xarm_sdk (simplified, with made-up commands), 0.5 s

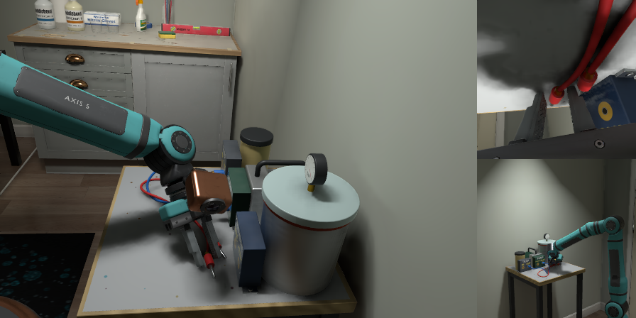R 639 156 16, 47 -51 -72, 73 68 0, 29. Camera 700 -333 517, -4 87 -49, 99 9 9
arm.set_servo_cartesian([638.8, 156.0, 16.4, 179.9, 44.0, 133.0])
arm.set_gripper_position(221)

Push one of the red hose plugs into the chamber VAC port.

arm.set_servo_cartesian([637.5, 155.9, 24.8, 179.9, 43.8, 134.0])
arm.set_gripper_position(0)
